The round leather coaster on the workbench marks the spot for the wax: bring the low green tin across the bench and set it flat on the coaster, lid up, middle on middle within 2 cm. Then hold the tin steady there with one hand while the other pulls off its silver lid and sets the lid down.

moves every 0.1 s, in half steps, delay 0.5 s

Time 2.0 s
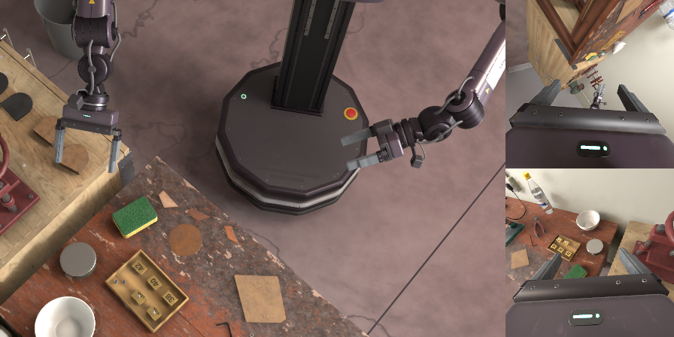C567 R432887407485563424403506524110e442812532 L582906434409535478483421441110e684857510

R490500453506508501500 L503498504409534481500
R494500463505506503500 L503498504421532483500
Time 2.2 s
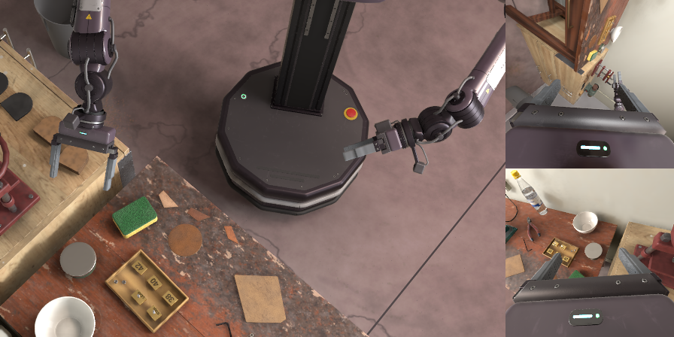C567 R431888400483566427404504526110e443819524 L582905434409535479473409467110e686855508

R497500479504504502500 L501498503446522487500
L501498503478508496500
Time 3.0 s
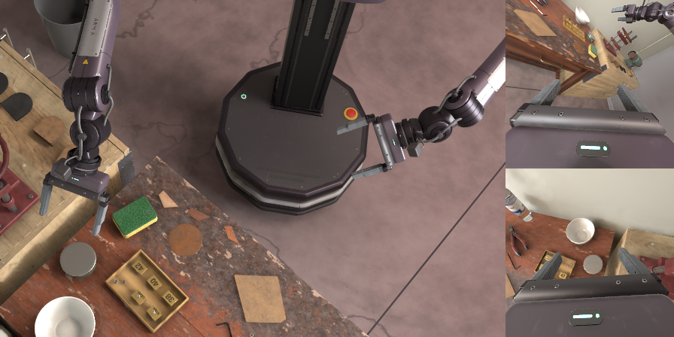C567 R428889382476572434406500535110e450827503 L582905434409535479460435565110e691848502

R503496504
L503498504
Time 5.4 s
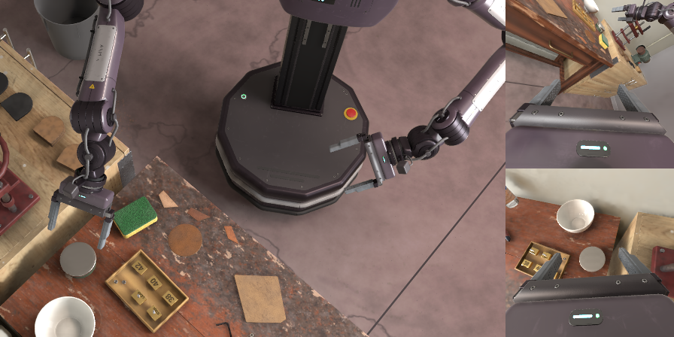C567 R428918382476572435406500535110e450855503 L582934434409535479460435565110e690876503

R501530503e502540496 L501532503e501540498
R502518501e500530496 L501520503e503530499
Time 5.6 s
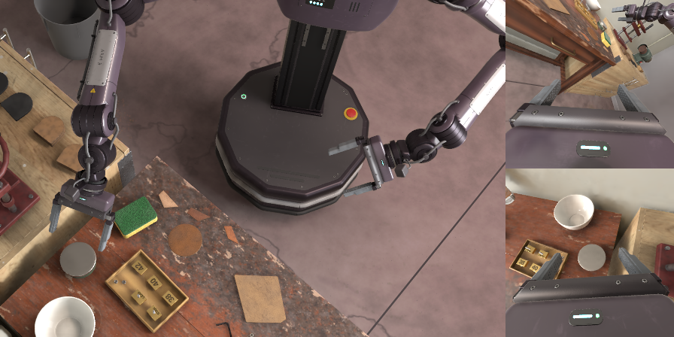C567 R428921382476572434406500535110e450859503 L582937434409535479460435565110e690881503

Re502516496
hold
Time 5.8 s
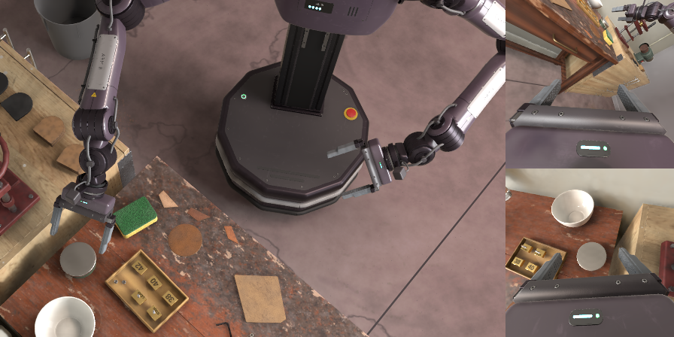C567 R428927382476572434406500535110e450864503 L582943434409535479460435565110e690885503

L502500501
hold
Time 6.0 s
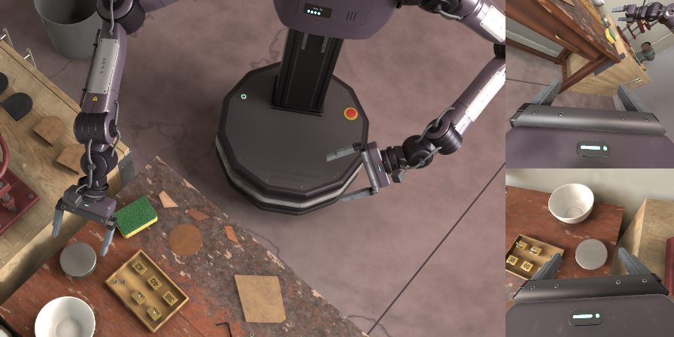C567 R428931382476572434406500535110e450868503 L582947434409535479460435565110e690890503

hold
R498516495500500500492
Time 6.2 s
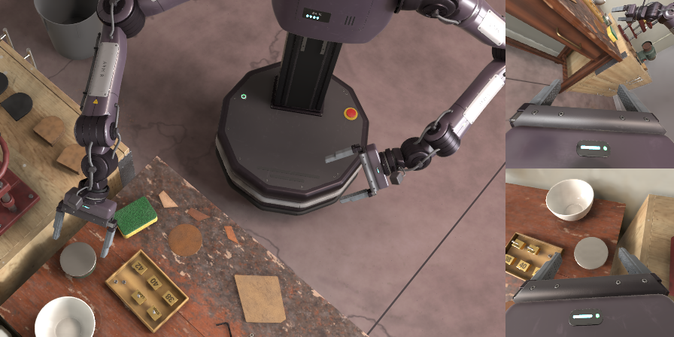C567 R428932382476571434406500535110e450870503 L582948434409535479460435565110e691891503

R496530487
R496536482
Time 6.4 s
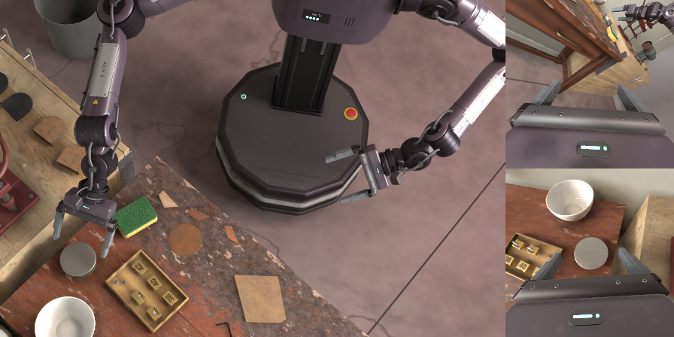C567 R428931382476571434406500535110e450870503 L582948434409535479460435565110e690891503

R493534483
R496530487
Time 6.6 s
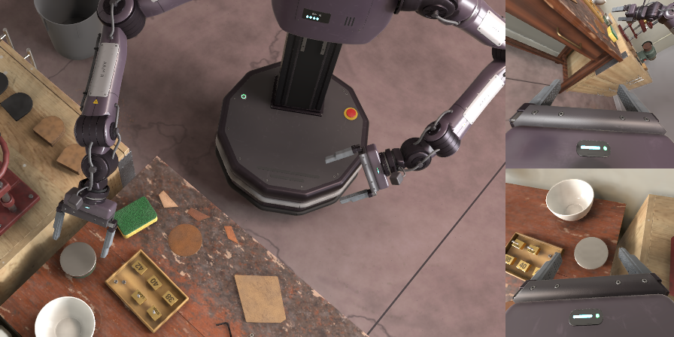C567 R428931382476571434406500535110e450870503 L582948434409535479460435565110e690891503

R498524490499500502460
R498516495499500502460
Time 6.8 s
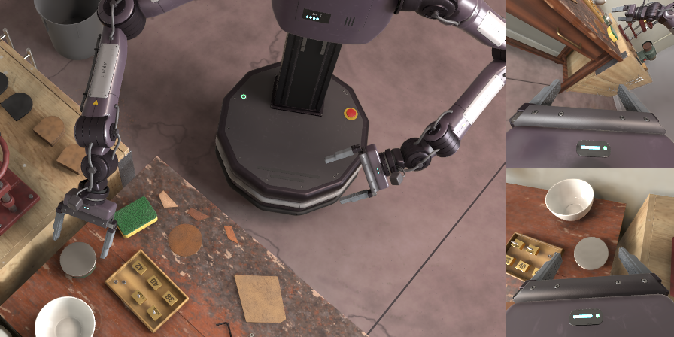C567 R427935381476572435406500535110e451871501 L582948434409535479460435565110e690891503

R499510497500500500460
R500508500500500500490
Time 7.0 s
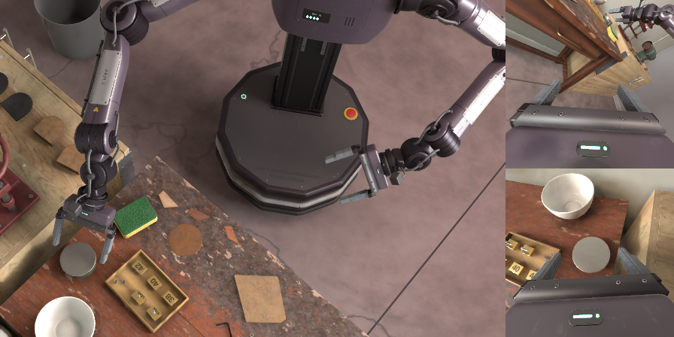C567 R426939378476572435406500535102e453873498 L582948434409535479460435565110e690891503

R500508500500500500490
R500508500501500498490
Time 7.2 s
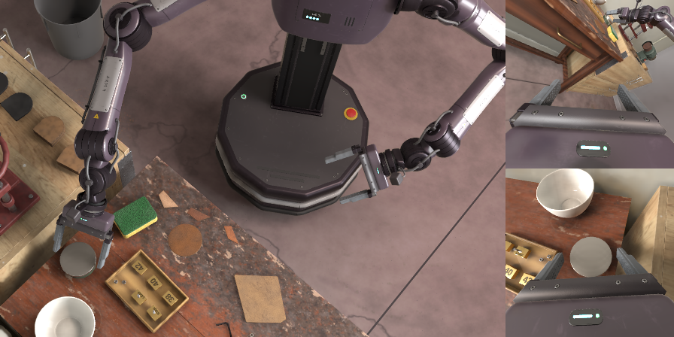C567 R426941377476572435406500535095e455874496 L582948434409535479460435565110e690891503

hold
hold
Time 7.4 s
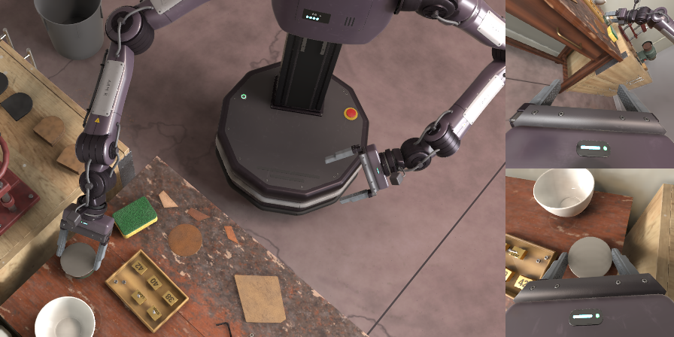C567 R426942377475571434406500535082e455875495 L582948435409535479460435565110e690891503

hold
hold
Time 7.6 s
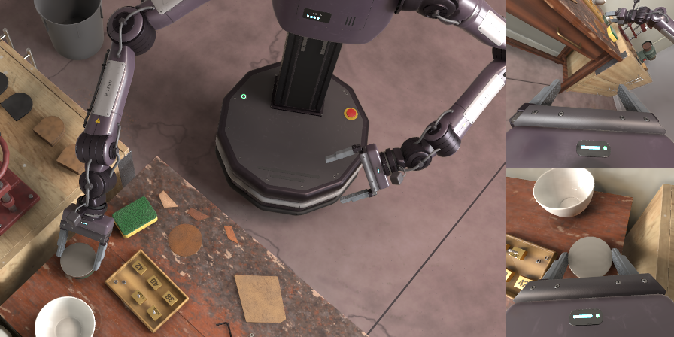C567 R426942377475571434406500535082e455875495 L582948435409535479460435565110e690891503

hold
R504496502 L483490494496500498489
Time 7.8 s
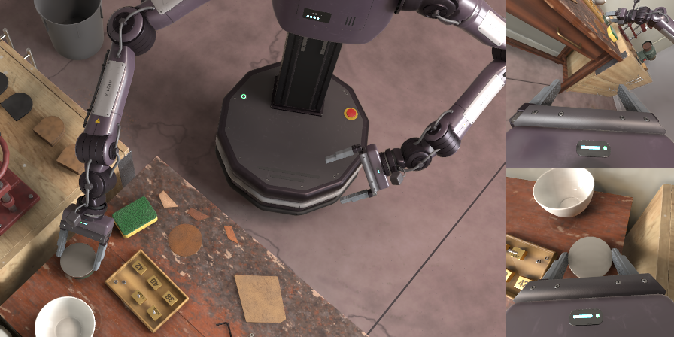C567 R426942376475571434406500535082e455875495 L582948434409535479460435565110e690891503

R505480503 L464480487493502496500
R512458504500494500500 L445470479487504494500
R521442506499488502500 L433464473484504492500
R543444513500478500500 L423462470479504487500
R565456517500470500500 L417464465476504486500
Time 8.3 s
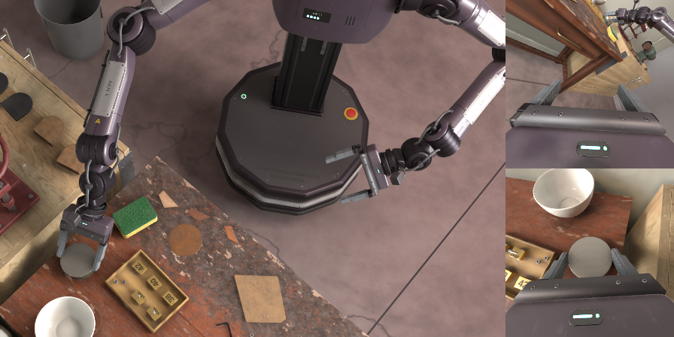C567 R426942376475571434406500535082e455875495 L582948434409536479460436565110e690892502

R576472518500466500500 L411468462473506487500
R576488518500466500500 L411472460473506487500
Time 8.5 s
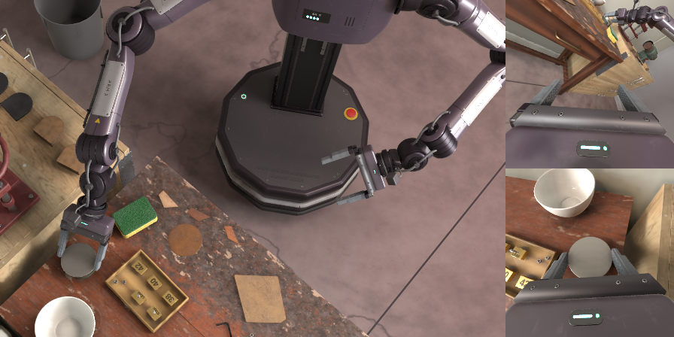C567 R426940376476572435406500534082e454873496 L577945432409536478459439568100e687895499

R575496520500466500500 L411480460472506484500
R575498520500466500500 L410486461472506484500
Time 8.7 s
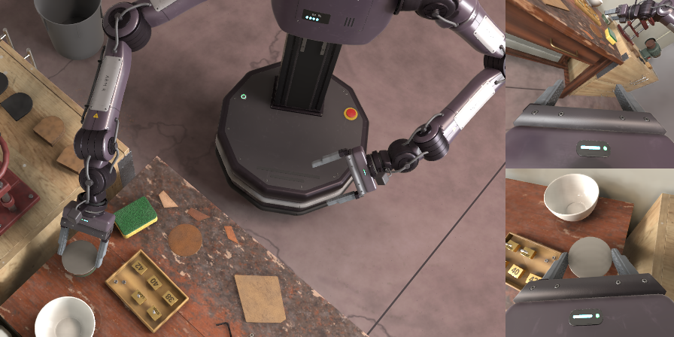C567 R431933377482572433403500526082e452871499 L566940427411539477457447574099e682899495

R573498519500466500500 L408492461474506485500
R575498520500464500500 L409498459474506485500
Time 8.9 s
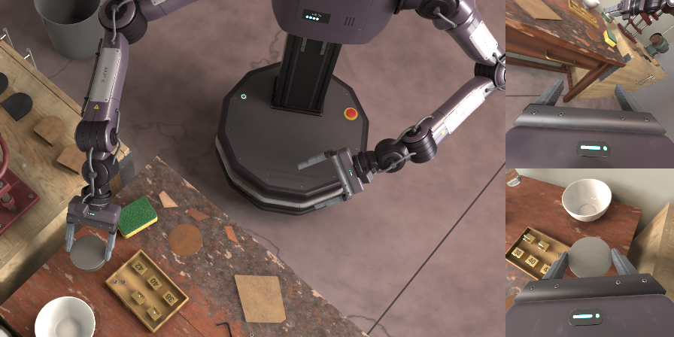C567 R437930379488571431401499517082e450869502 L559937424412541475457455578099e675903488

R577500521500464500500 L410506461475506487500
R579500522501466498500 L411512462479504489500
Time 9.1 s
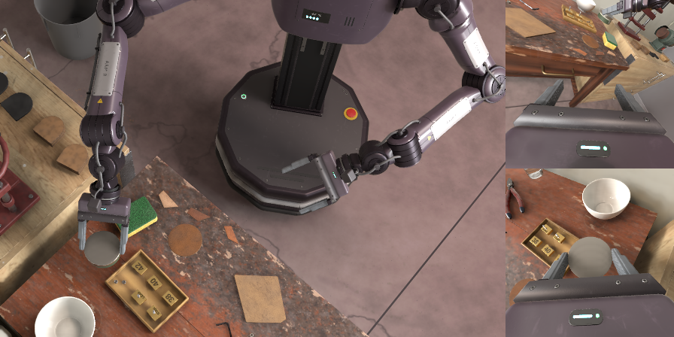C567 R445929381497572430400499504082e449869505 L548935419414543473456466583099e667906481

R579502522501470498500 L420516464486502493500e410498470
R572504521500474500500 L428518469491500496500
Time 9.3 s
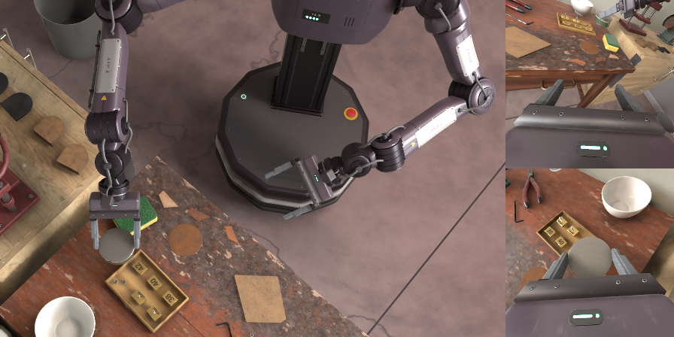C567 R453929383506572430400499491082e448868506 L538934415416546470457477587099e658907475

R560504519500480500500 L446516478496500498500
R545502513500486500500 L462510486
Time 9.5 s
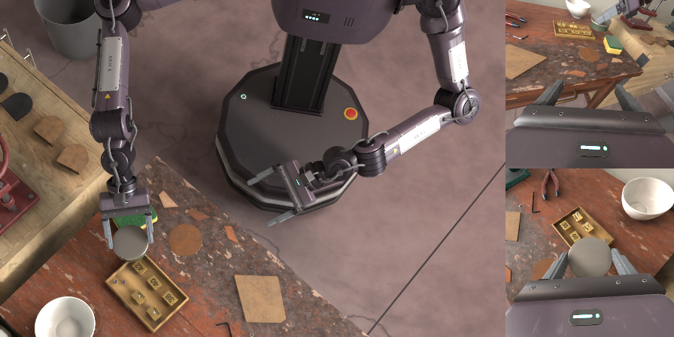C567 R461929385516572432403499477082e448868507 L527934410418547468458489590099e648907469

R525500508 L484506492
hold
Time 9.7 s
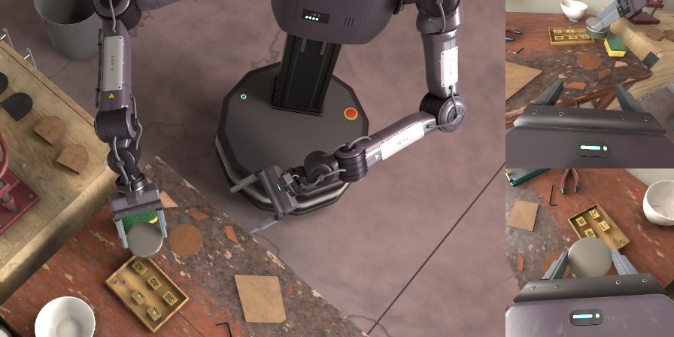C567 R472930388526572436407500462082e448868507 L515936404420548466460498591099e638907465

L504500502
hold
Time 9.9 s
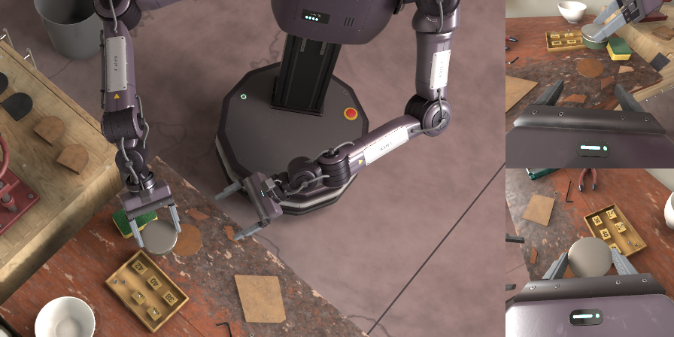C567 R479931389531572438411500455082e448868507 L508938402420549465460500592099e631906463

hold
hold
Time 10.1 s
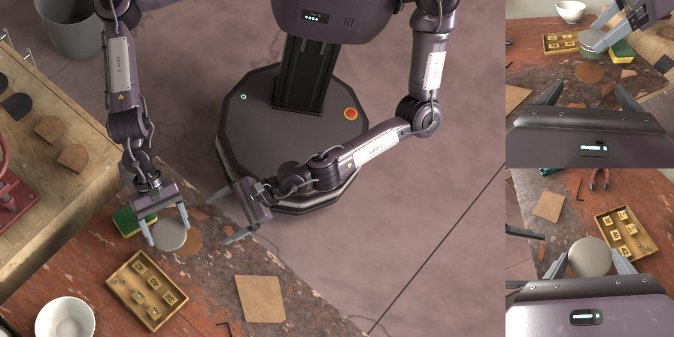C567 R481931390533572439412500452082e448869507 L506939400420549465460500592099e628905462

R518506504 L491504496498500504500
R536516509498498499500 L479510492496500509500
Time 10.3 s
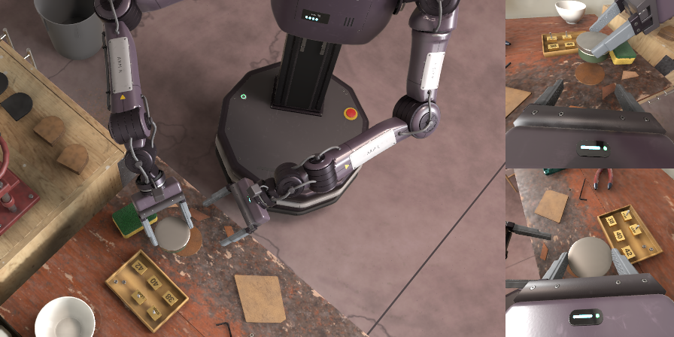C567 R482931390533572439412500452082e448869507 L506939400420549465460500592099e628905463

R540526509 L471514490494500513500
R536530509 L470516489494500513500
R526530506 L474514489496500509500
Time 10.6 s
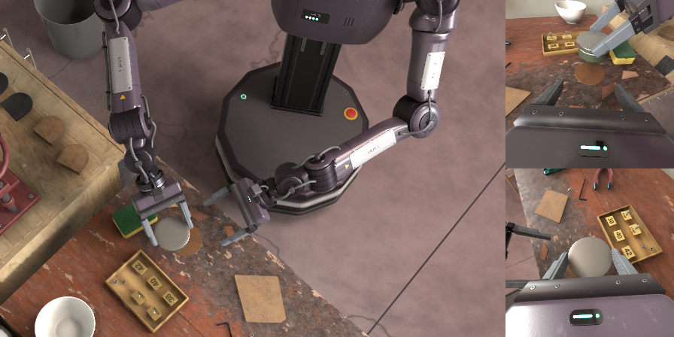C567 R482931390533572439412500453082e448869507 L505939400420548465460500591099e628905463

R513528504 L479510492497500505500
R505518503 L485508495498500504500
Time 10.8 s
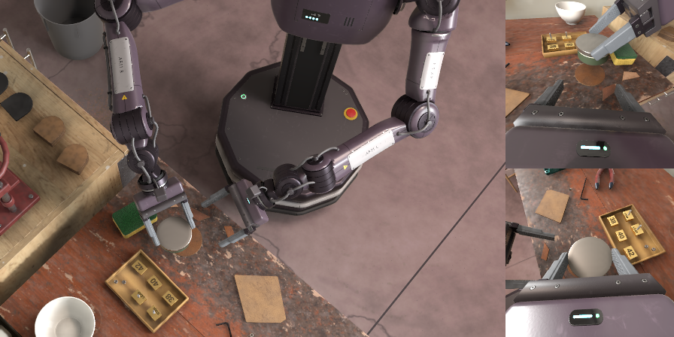C567 R485933391534572439412500452082e448870507 L503941399419546464460500592099e626905463

R504512502499500502514 L490506497
L496502498
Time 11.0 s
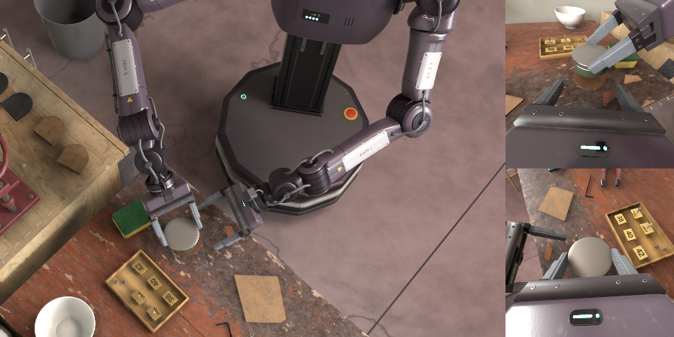C567 R490938392534571439413500452082e449871506 L499943397416540463460500592099e622906463

R503502504500500500500
hold
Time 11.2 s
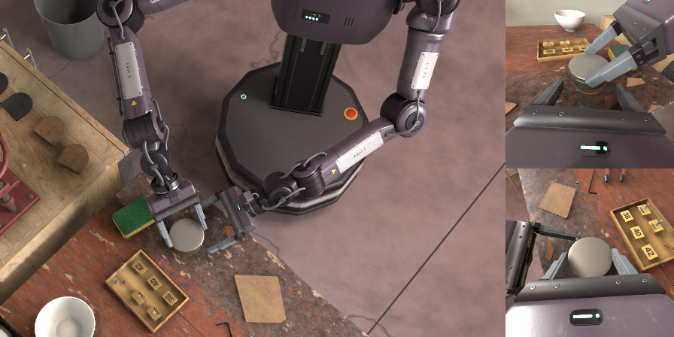C567 R490941392534571439412500452082e450873506 L496944396415538463460500592099e619905463

hold
hold
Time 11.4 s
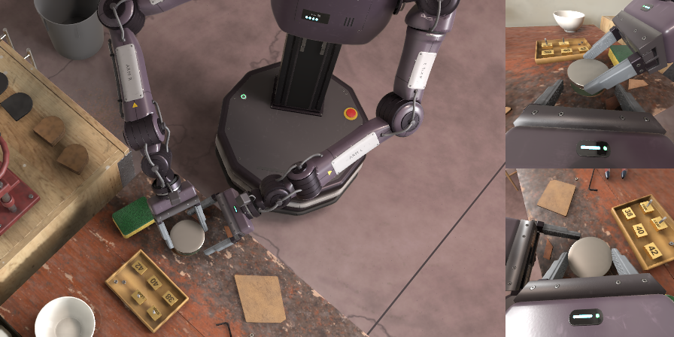C567 R490942392534571438412500452082e450873506 L495945396415538463460500592099e617905463

hold
hold
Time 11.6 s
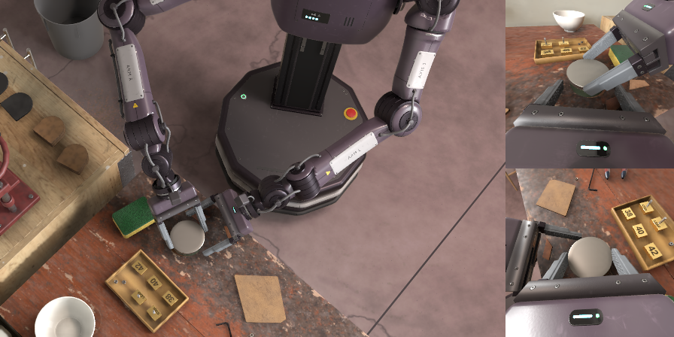C567 R490942392534571438412500452082e450873506 L495945396415538463460500592099e617905463

hold
hold
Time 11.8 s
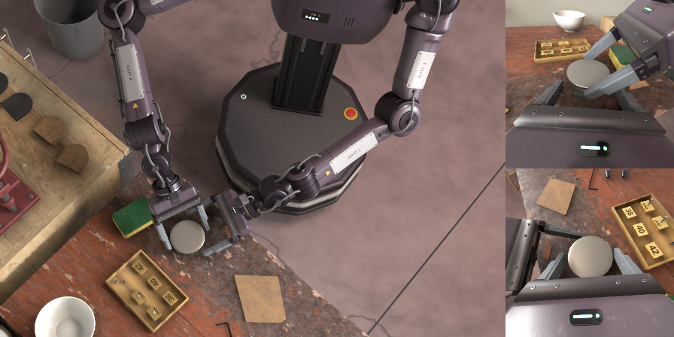C567 R491942392534571439412500452096e450874506 L495945396415538463460500592099e617905463

L503498504
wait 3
R503494499 L496498498
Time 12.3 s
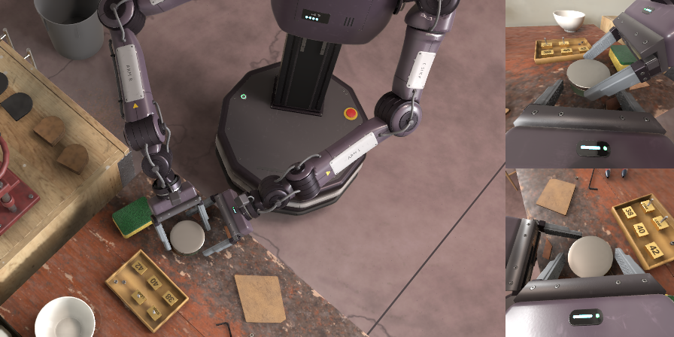C567 R491942392534571438412500452096e450874506 L495945396415538463460500592099e617905463

R504490497 L494500495
R505490498 L494502495
R504492500500500500460 L496504494500498500460
R504494500500502500460 L497500496500500500460
R502496501500502500460 L498498499500500500460
